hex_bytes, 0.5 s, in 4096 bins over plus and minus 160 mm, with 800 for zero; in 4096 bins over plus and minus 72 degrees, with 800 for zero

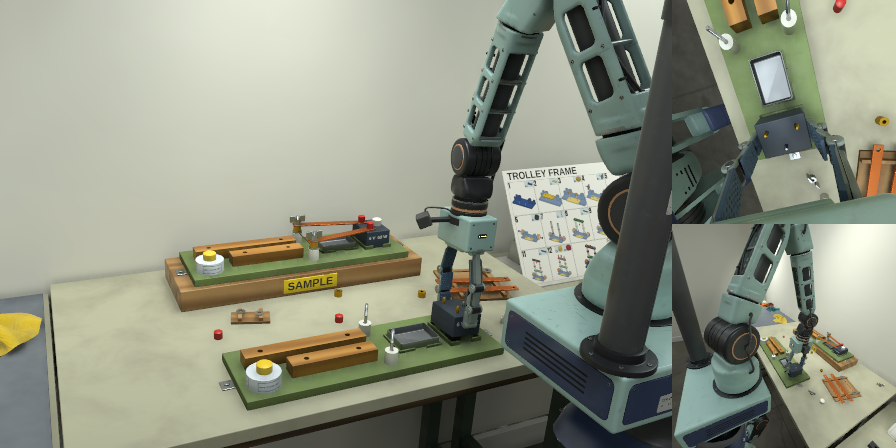R 246 560 1089, -2 100 -8, -40 7 91, 74. Base. Camera 627, 1 35 94, 100 -4 0

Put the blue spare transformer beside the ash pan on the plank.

7D382C83A7FA7F47FF865800800800
